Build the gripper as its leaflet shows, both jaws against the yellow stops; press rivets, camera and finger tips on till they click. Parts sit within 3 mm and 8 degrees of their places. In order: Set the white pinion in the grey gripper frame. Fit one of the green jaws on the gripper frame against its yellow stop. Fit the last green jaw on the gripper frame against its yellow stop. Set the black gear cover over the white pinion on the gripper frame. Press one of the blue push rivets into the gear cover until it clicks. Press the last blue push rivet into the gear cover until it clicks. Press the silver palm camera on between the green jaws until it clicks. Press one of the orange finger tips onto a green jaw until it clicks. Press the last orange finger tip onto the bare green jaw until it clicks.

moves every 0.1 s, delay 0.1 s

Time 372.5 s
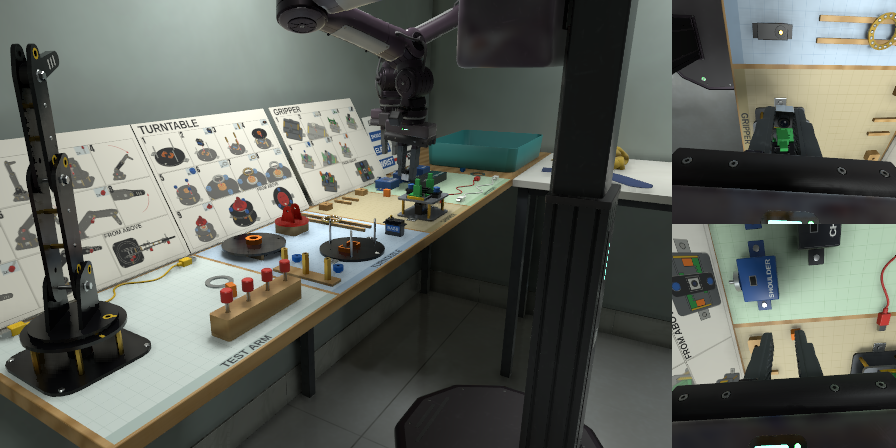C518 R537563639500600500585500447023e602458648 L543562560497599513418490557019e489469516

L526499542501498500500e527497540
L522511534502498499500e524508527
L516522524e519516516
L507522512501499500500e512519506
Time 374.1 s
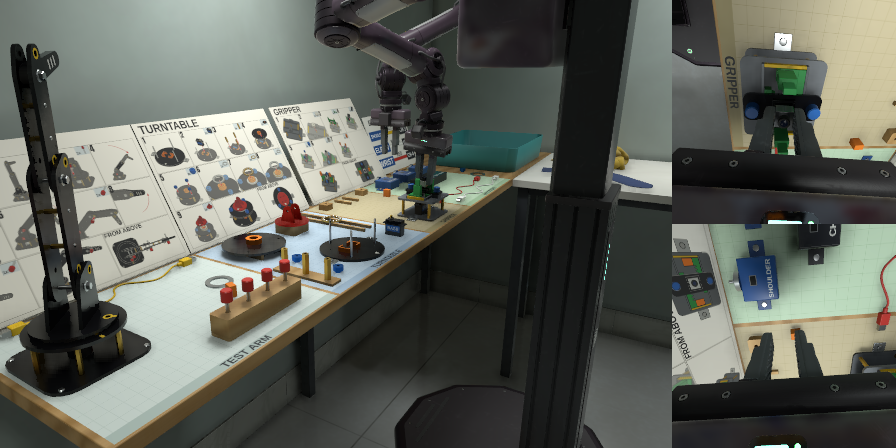C518 R537563639500600500585500447023e602458648 L554572579497599514416490554019e501476529

L501501500
L500502500
L500503499
hold
L501501498
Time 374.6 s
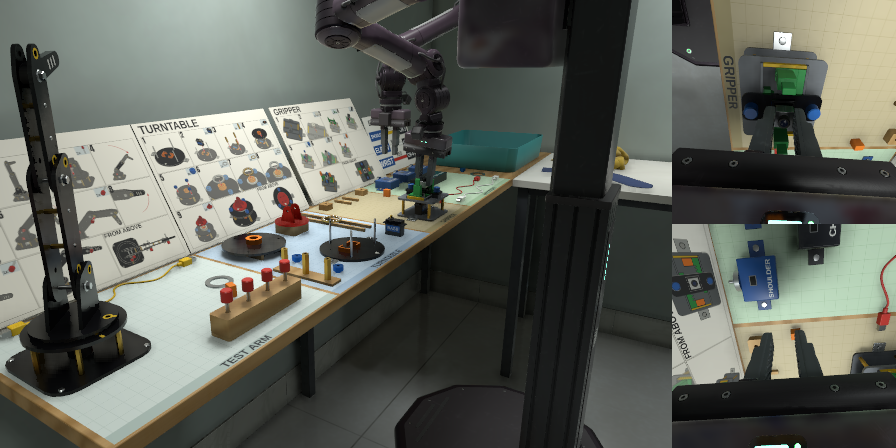C518 R537563639500600500585500447023e602458648 L554573580497599514416490553019e501476529

L501500496
L501500496
L501500496
L501501496497500499500
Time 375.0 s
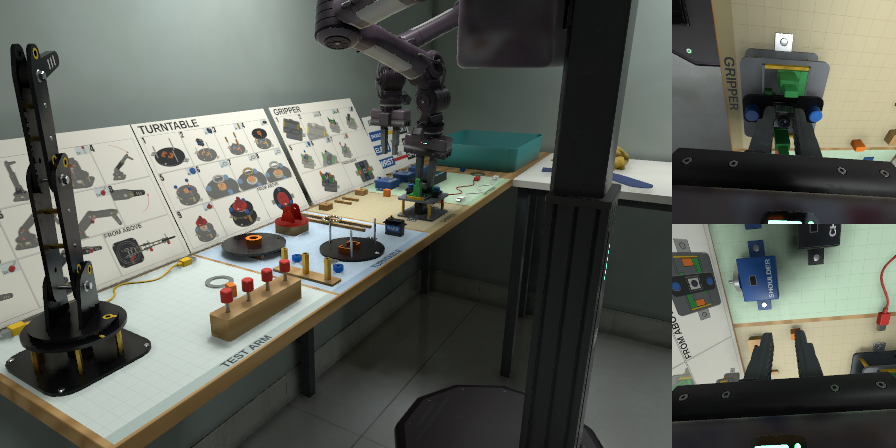C518 R537563639500600500585500447023e602458648 L555573579497599514416489553019e501477529

L501502497493500498500
L500503498490500498500
L500502499490500498500
L500501499494500499500
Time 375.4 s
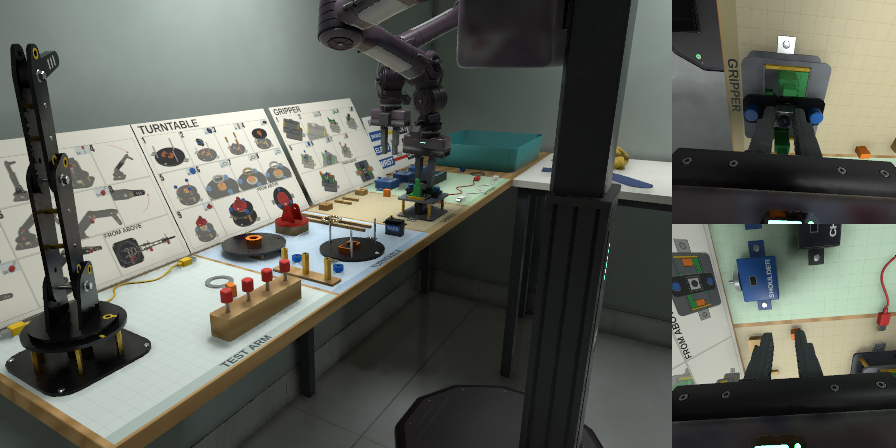C518 R537563639500600500585500447023e602458648 L554574579499600504416497554019e504477532

hold
hold
L500502499
L500504499
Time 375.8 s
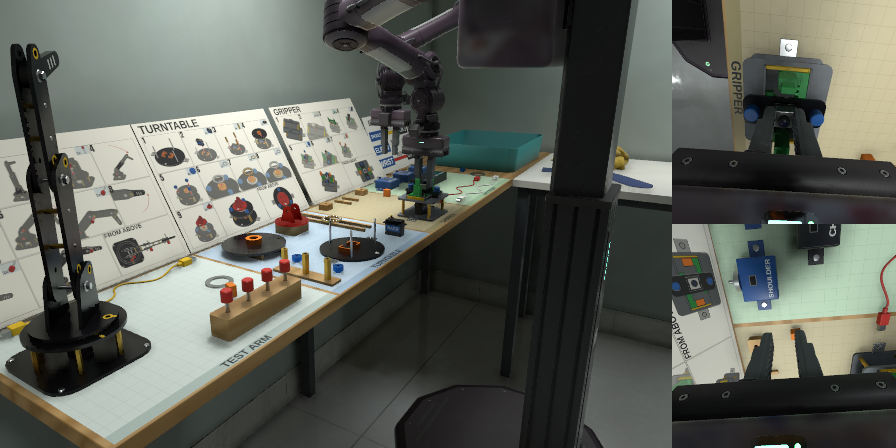C518 R537563639500600500585500447023e602458648 L554574579500600500416500554019e505477532

L501505499
L501507499
hold
hold
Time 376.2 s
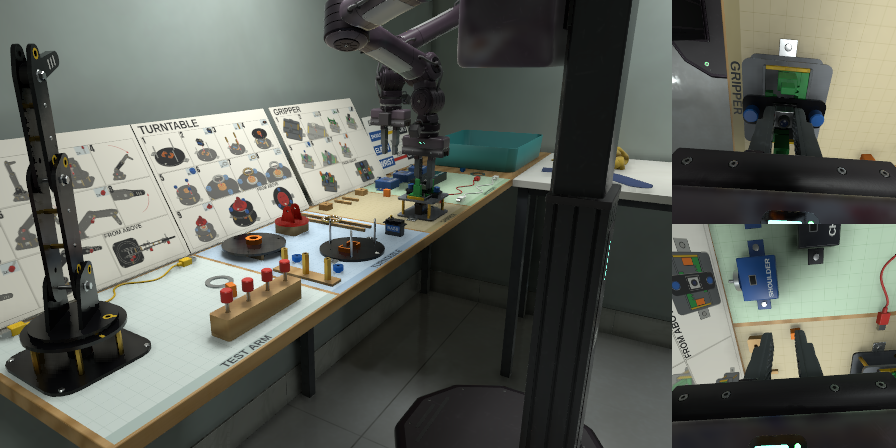C518 R537563638500600500585500447023e601458648 L554575579500600500416500554019e506478532

L500503498
L500500498
L500499498
L501497498
hold
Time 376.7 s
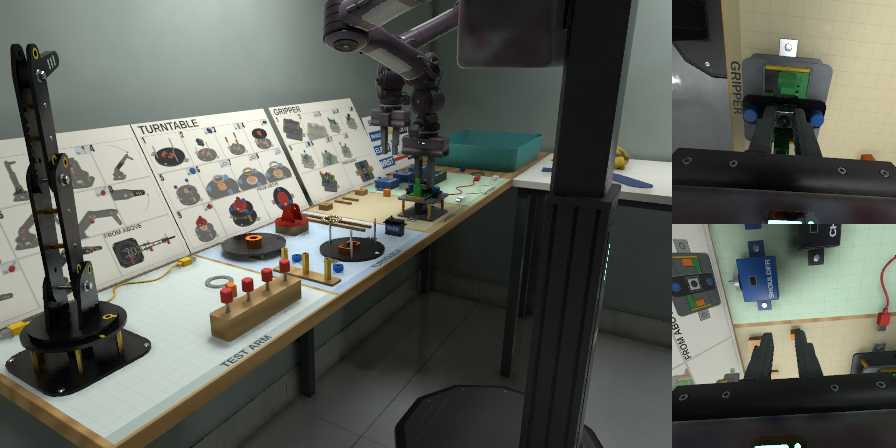C518 R537563639500600500585500447023e602458648 L554575580500600500416500554019e505478532

hold
L501499498500500500510
L501500498
hold
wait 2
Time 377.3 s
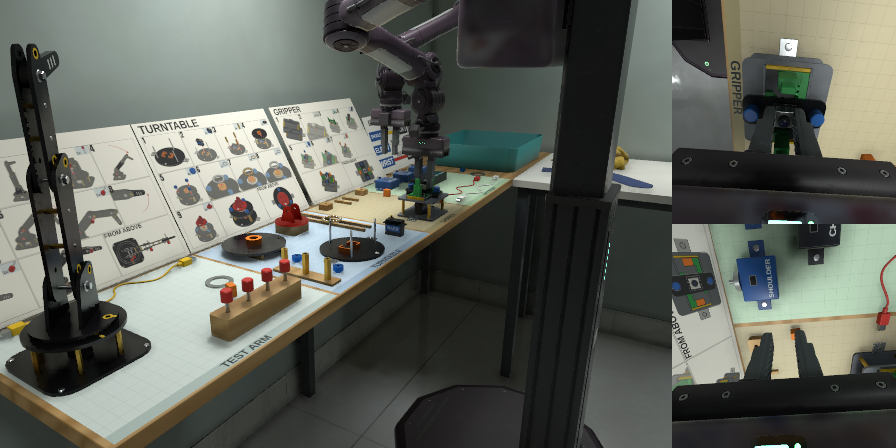C518 R537563639500600500584500447023e602458648 L555575579500600501416500554021e505478532

L500500499
hold
hold
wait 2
R499503493500499500510 L500491499
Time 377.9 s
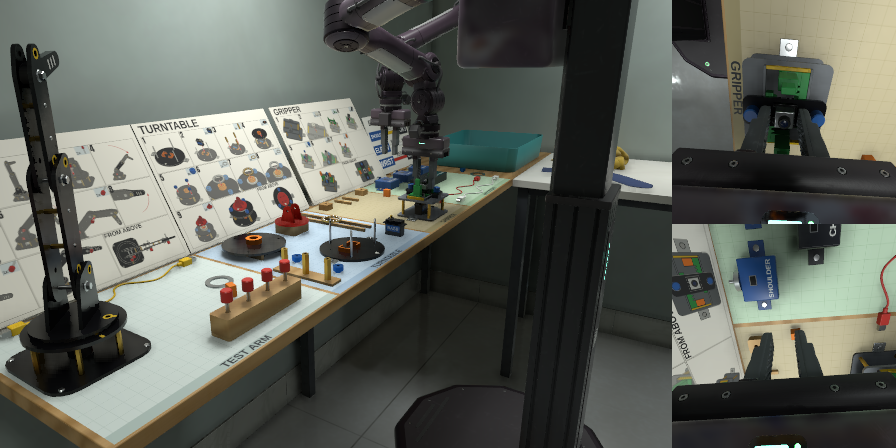C518 R537563639500600500585500447023e602458648 L555575579500600500416500554029e505478532

R498507486500498500500 L499481498
R496514478500497500500 L492474492e489481497
R495520473500496500500 L484472485e481469492
R495525478500497500500 L473481477e475476481
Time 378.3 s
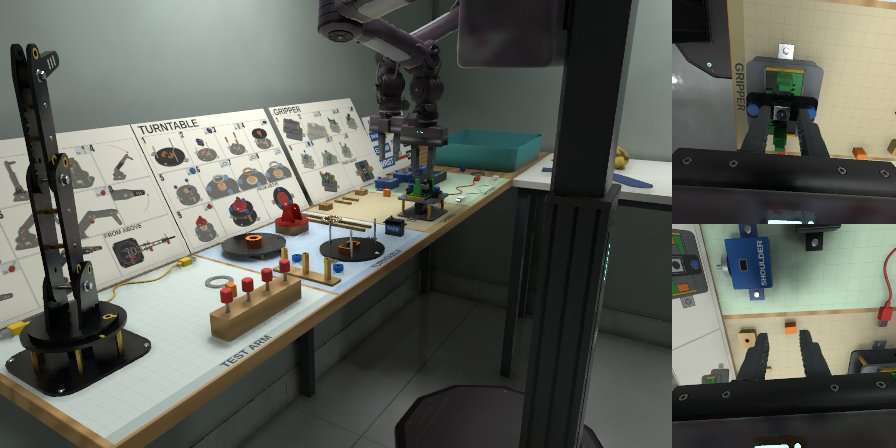C518 R536570630500600500587500451033e596461647 L551565577500600501416499554029e500469530

R497527486500498500500 L465493470e472486471
R499521493 L462500468e472491465
R500513498 L462500468e475494462
R501506499 L463499468e477494459
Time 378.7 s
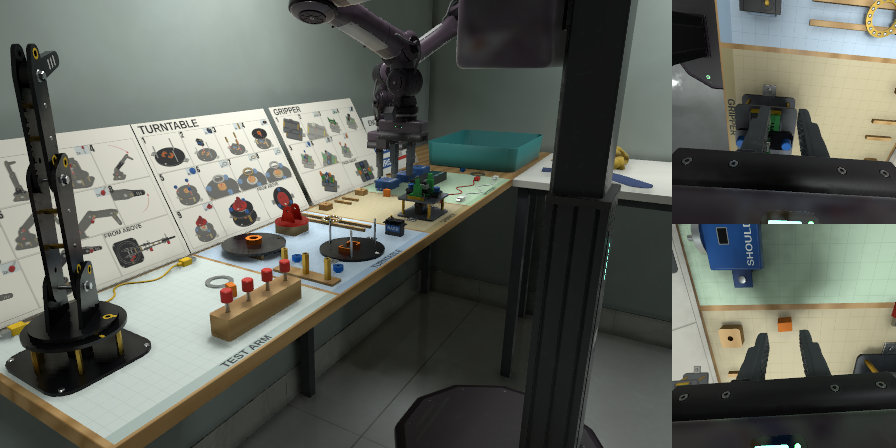C518 R535580627500600500588500452033e592466645 L532563561500600501416500554029e488464515

L464499468e480493458
R501499499 L465500470e483491459
L469500474
L477500481e492499471
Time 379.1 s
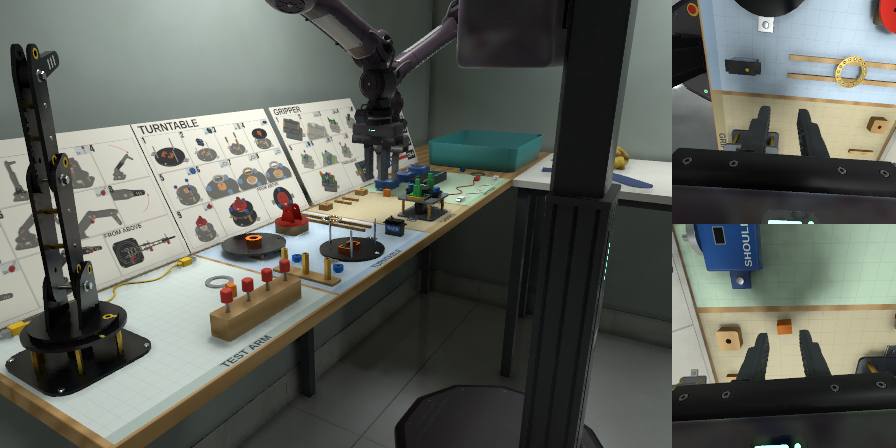C518 R535580627500600500588500452033e592466645 L519563550500600501416500554029e480461497

L486500487e496504480
L494500493e498500491
Le500500499
hold
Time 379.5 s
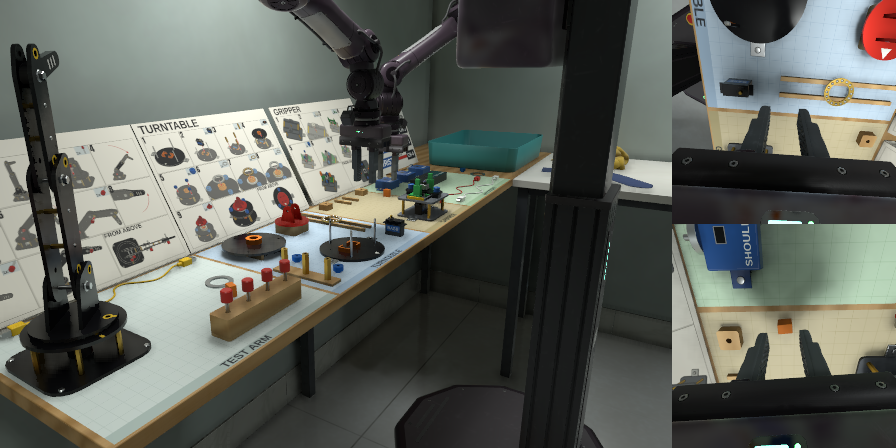C518 R535580627500600500588500452033e592466645 L515563547500600501416500554029e479461491

L500499499
L500499499
hold
R500499498
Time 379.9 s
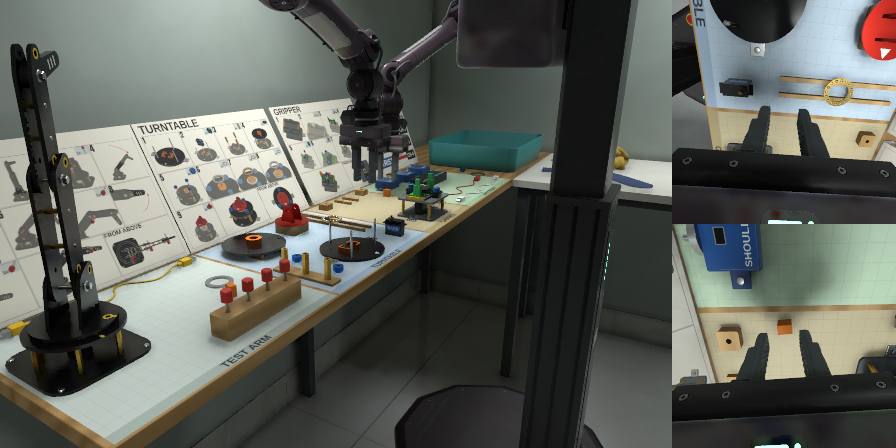C518 R535580627500600500588500452033e592466645 L515563547500600500416500554029e479461491

R500498498
hold
hold
hold
R501506498
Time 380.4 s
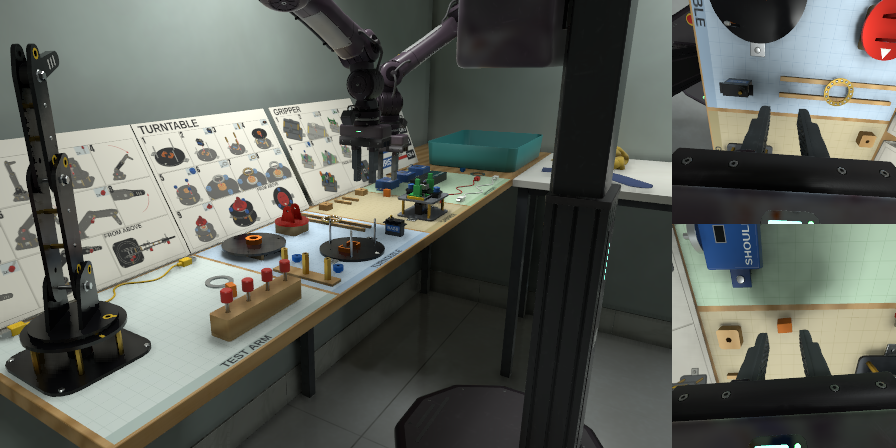C518 R535580626500600500588500452033e592466645 L515563547500600500416500554029e479461491

R501513497
R500518498
R500520499e490509495
R501517499
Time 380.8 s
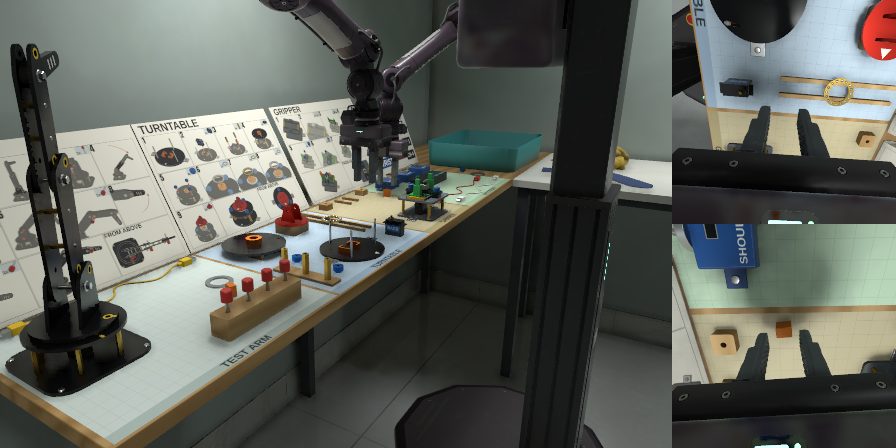C518 R535587626500600500588500452033e590470643 L515563547500600500416500554029e479461491

R501512498
R501506499501501501500
hold
R501499499500500500500
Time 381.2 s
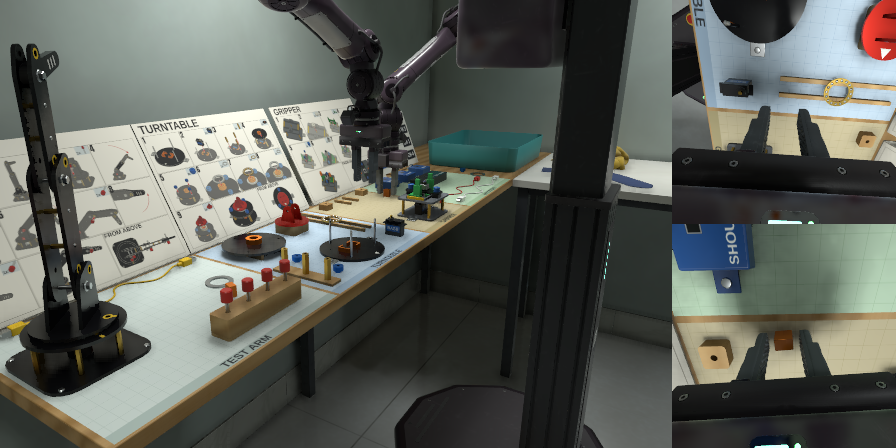C518 R535591626499600500587501451033e589472643 L515563547500600500416500554029e479461491

hold
R500499499500500500467
hold
hold
hold
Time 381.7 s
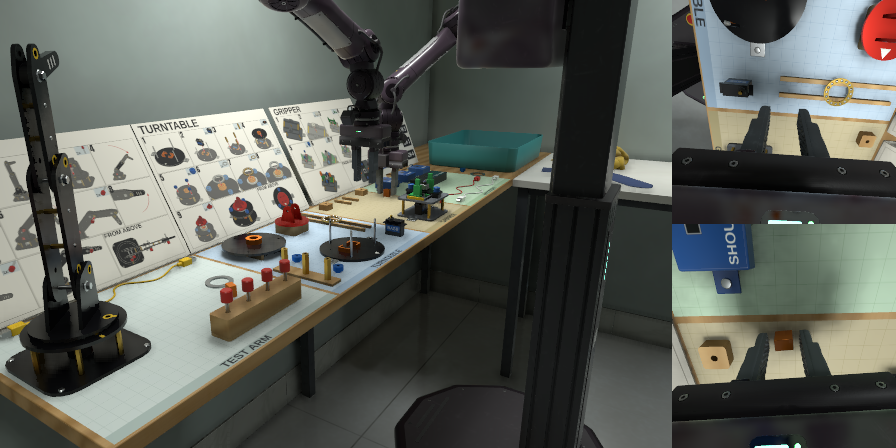C518 R535591626500600500587500452023e589472643 L515563547500600500416500554029e479461491

hold
hold
R501498499
R501490499
R501479499
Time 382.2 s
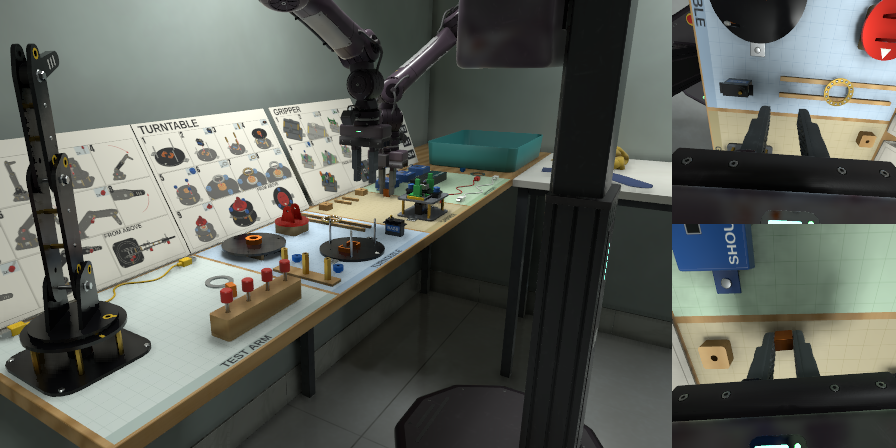C518 R535590626500600500587500452019e589471643 L515563547500600500416500554029e479461491

R502466497
R505457492
R512459482500501500500e512480506
R518465471
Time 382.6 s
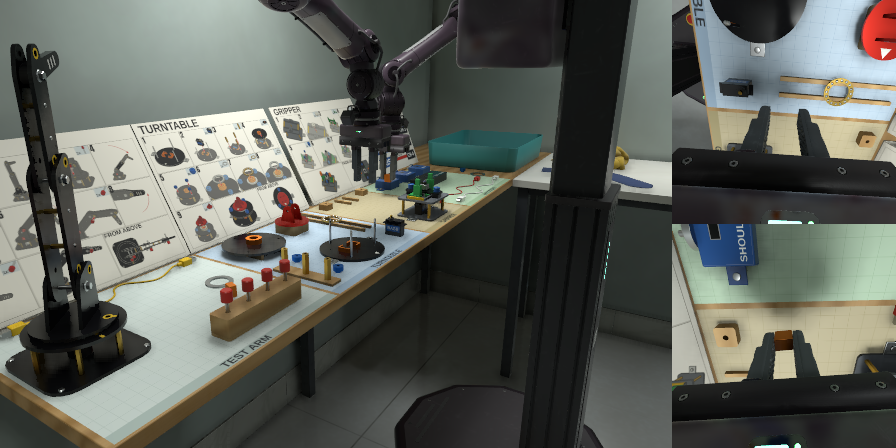C518 R536575624499600500587501451019e596463646 L515563547500600500416500554029e479461491

R523475462500502499500
R527485457500503499500
R529490455
R529491455500502500500e495501499
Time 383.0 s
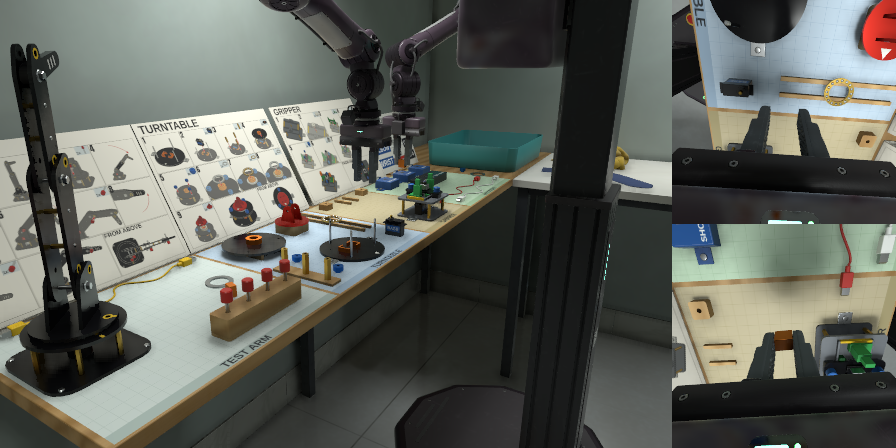C518 R547565607499600501586501448019e599462647 L515563547500600500416500554029e479461491

R528491457500502500500
R525493462500502500500
R516501473
R508507487
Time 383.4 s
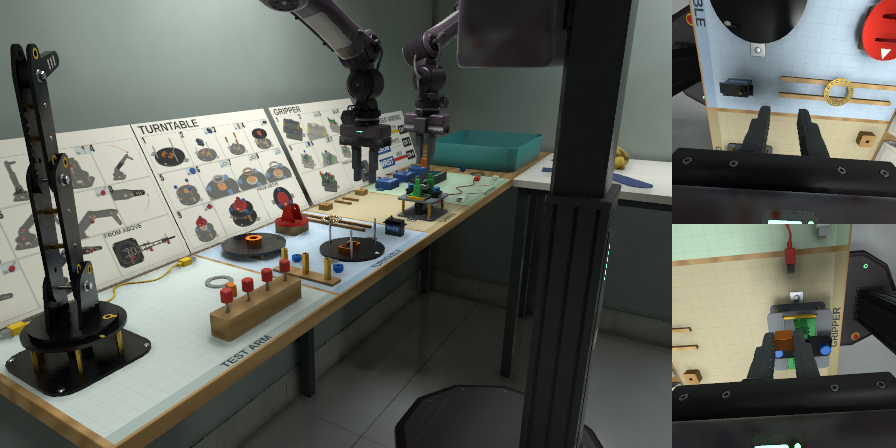C518 R559562590499600501584502446019e595464646 L515563547500600500416500554029e479461491

R504506495
hold
hold
hold
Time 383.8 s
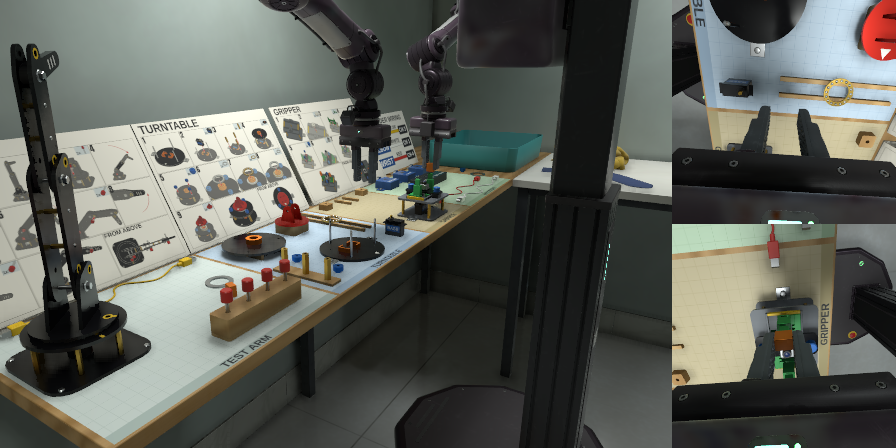C518 R560564588499600500584501446019e594465646 L515563547500600500416500554029e479461491

R500501498
R500502498
R500503499
R500503499
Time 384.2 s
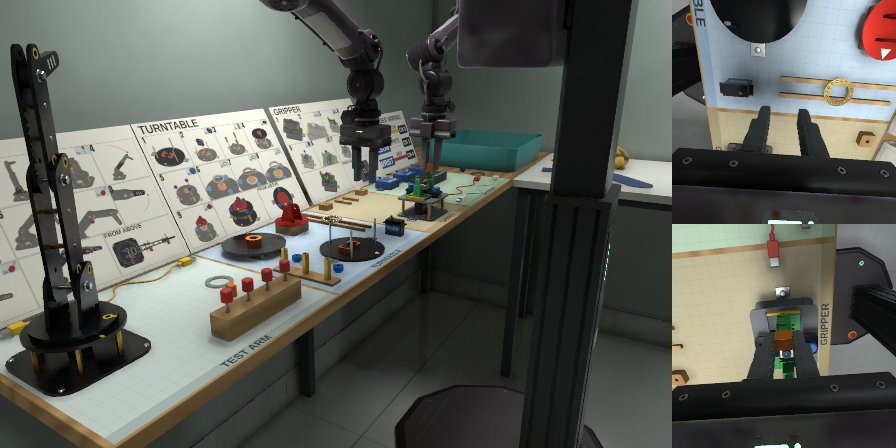C518 R560565587499600500584501446019e594466645 L515563547500600500416500554029e479461491

R501503499
R501503499
hold
R501501499
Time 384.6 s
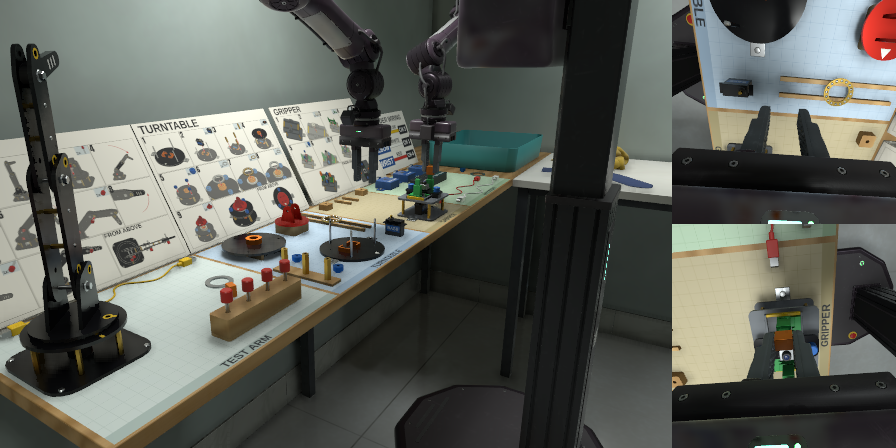C518 R560566587499600500584501446019e594466645 L515563547500600500416500554029e479461491

hold
R500501499
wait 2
R501503500
R501507500499501500500
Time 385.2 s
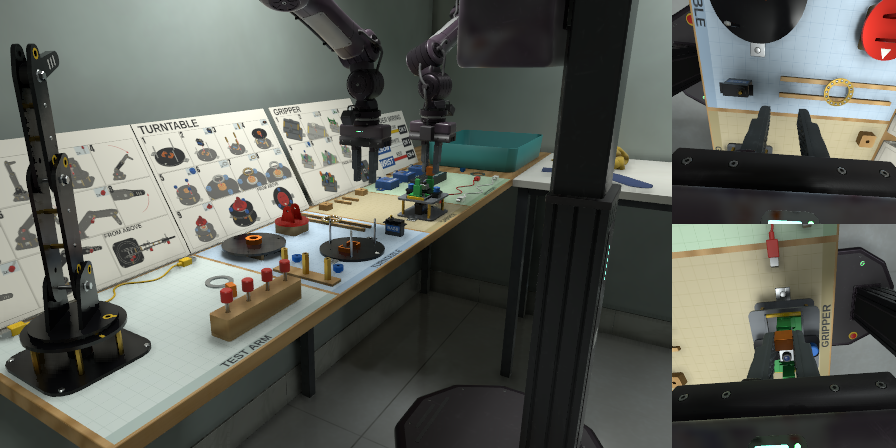C518 R560567587499600500584501446019e594467645 L515563547500600500416500554029e479461491

R501509500
R501508499
R501508499
R501508500
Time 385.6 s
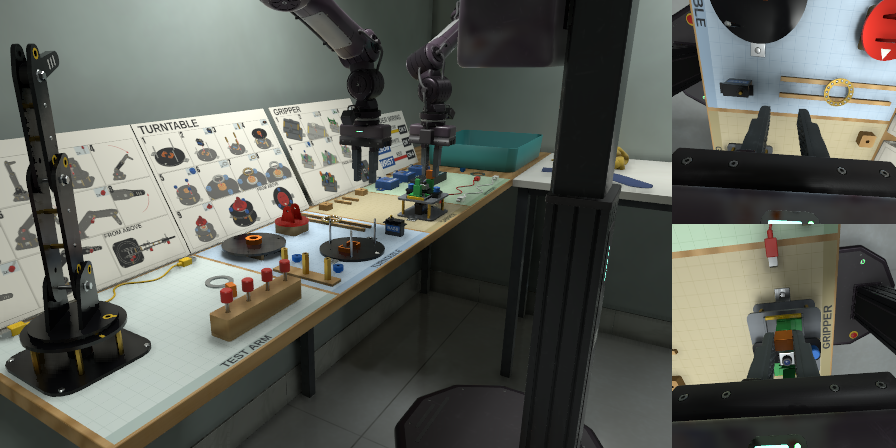C518 R560570587499600500584501445019e594468645 L515563547500600500416500554029e479461491

hold
hold
R501503500
R502500500
R502498500
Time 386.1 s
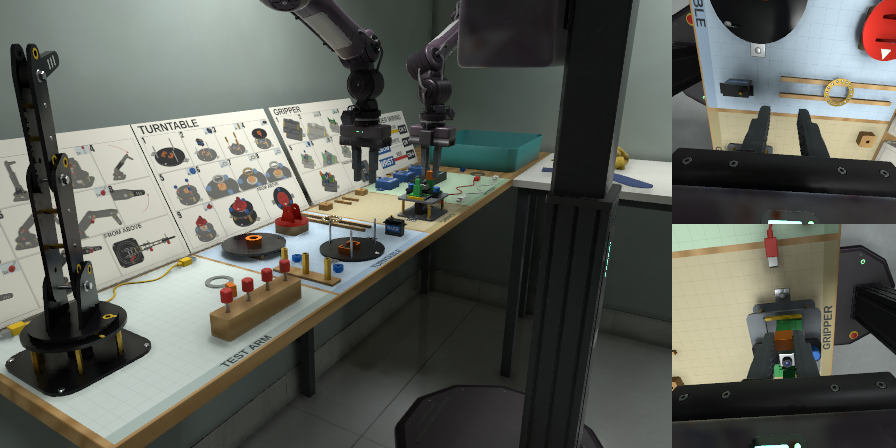C518 R560569588499600499584500445019e595468645 L515563547500600500416500554029e479461491

R501497500
hold
R501498499
hold
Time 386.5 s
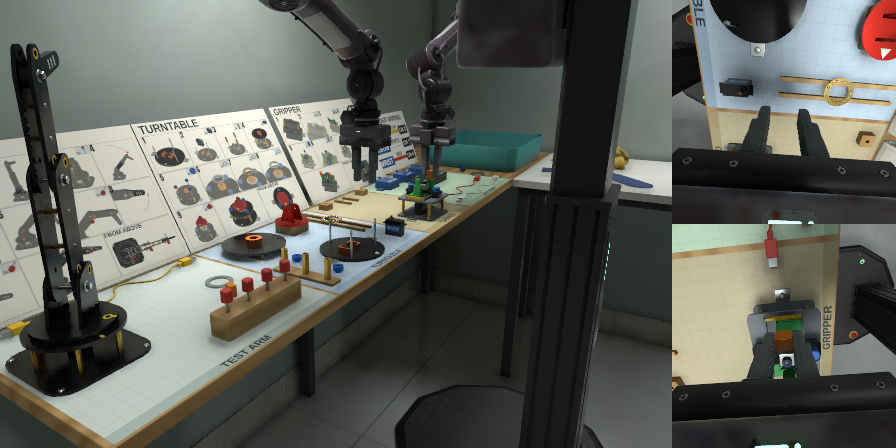C518 R560569588499600500584501445019e595468645 L515563547500600500416500554029e479461491

hold
R501500499501500500510
R501501499
hold
